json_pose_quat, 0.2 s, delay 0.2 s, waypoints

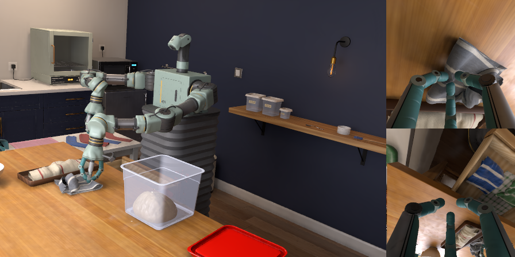R 464 -194 1008, 17 1 -99, 1 100 1, 27, tips 0 -22 147, 19 11 146, -18 10 146. L 696 173 921, 17 -2 -99, 59 81 8, 14, tips 0 18 144, 12 -7 143, -12 -7 143. Base. Camera 1530 1517 1579, -71 -66 -25, -70 71 9
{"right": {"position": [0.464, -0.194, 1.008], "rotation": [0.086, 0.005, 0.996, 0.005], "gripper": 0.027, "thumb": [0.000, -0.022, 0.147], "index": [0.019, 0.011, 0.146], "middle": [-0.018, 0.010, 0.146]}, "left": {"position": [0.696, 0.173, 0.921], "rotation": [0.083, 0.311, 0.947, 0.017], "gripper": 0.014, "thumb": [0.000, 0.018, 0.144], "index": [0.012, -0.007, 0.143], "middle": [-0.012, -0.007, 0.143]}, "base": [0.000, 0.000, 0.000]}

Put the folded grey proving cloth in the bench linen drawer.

{"right": {"rotation": [0.085, 0.006, 0.996, 0.005], "gripper": 0.026, "thumb": [0.000, -0.021, 0.147]}, "left": {"position": [0.694, 0.174, 0.922], "rotation": [0.087, 0.311, 0.946, 0.021], "gripper": 0.000, "thumb": [0.000, 0.010, 0.141], "index": [0.002, -0.001, 0.138], "middle": [-0.004, -0.002, 0.138]}, "base": [0.001, 0.000, 0.000]}
